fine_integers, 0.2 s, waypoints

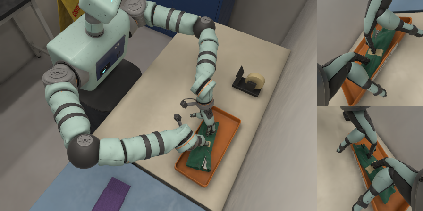R 571 -98 46, -37 11 -92, 80 54 -26, 81, tips 10 -25 96, 18 94 102, 3 97 104. L 571 -12 44, -28 1 -96, -93 26 27, 81, tips 13 10 103, 18 -90 104, 3 -90 106. Base. Camera 654 -457 883, -28 44 -85, 85 52 -1
57100,-9752,4633,-13350,-24099,1206,8060,1001,-2457,9638,1808,9422,10211,312,9707,10401,57117,-1164,4433,17659,-23078,-2626,8060,1312,1020,10307,1763,-8960,10404,342,-8975,10565,0,0,0

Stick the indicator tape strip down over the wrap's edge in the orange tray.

57166,-9702,4826,-13353,-24090,1228,8060,1003,-2473,9648,1808,9489,10212,349,9716,10397,57131,-1168,4266,17630,-23044,-2677,8033,1312,1033,10303,1773,-8975,10393,352,-9189,10577,3,-5,-2
